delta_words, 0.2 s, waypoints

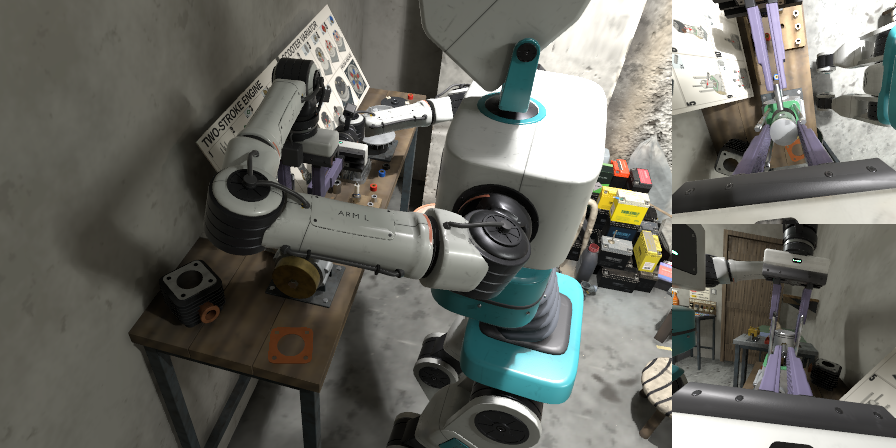R -38 644 861, -29 -1 -96, -96 0 29, 10. L -62 626 782, 0 100 0, 95 0 -31, 49. Base. Camera 824, 0 65 76, 100 0 0

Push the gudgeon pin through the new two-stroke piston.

R left 1 up 1 near 4 tipaway 0 close 10 L up 1 tipaway 0 close 10 B500500500
